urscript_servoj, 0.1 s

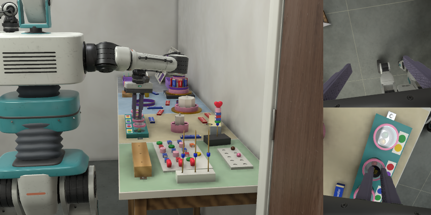R joints 65 69 -72 101 -96 85 20, 433 -371 69, -1 6 -100, -19 98 6, 17. L joints 120 42 -95 106 -65 98 -115, 406 172 312, 0 0 -100, 0 -100 0, 128. Torso joints 374. Base. Camera -1341 -281 556, 96 -11 -24, -12 -99 0
servoj([1.1342, 1.2100, -1.2583, 1.7668, -1.6785, 1.4764, 0.3448]) # right
rq_move(221) # right
servoj([2.0896, 0.7257, -1.6588, 1.8416, -1.1271, 1.7130, -2.0085]) # left
rq_move(0) # left
set_torso([0.374])
set_base([0.000, 0.000, 0.0000])

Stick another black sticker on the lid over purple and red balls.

servoj([1.1263, 1.2086, -1.2609, 1.7623, -1.6790, 1.4656, 0.3399]) # right
rq_move(223) # right
servoj([2.0894, 0.7248, -1.6589, 1.8401, -1.1271, 1.7136, -2.0090]) # left
set_base([0.000, 0.000, -0.0001])
